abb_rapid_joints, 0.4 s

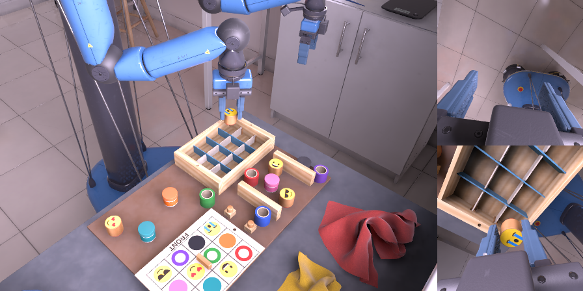R joints -22 -2 114 0 -112 83, 388 -93 856, -1 0 -100, -88 -47 0, 35. L joints 12 10 100 0 -110 -12, 481 300 855, 0 0 -100, 0 -100 0, 94. Torso joints 693. Base. Camera 702 -821 1490, -31 65 -69, 90 43 0
T_ROB_R: MoveAbsJ [-21.5,-2.0,114.2,0.3,-112.4,83.5], vmax, fine, tool0;
T_ROB_R: g_MoveTo 34.7;
T_ROB_L: MoveAbsJ [11.9,9.8,100.0,0.0,-109.8,-11.9], vmax, fine, tool0;
T_ROB_L: g_MoveTo 94.0;
Set_torso [693.0];
Set_base [0.0,0.0,0.0];

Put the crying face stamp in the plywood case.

T_ROB_R: MoveAbsJ [-21.5,-3.0,110.2,0.2,-107.5,83.1], vmax, fine, tool0;
T_ROB_R: g_MoveTo 32.4;
Set_base [0.0,-0.1,0.0];
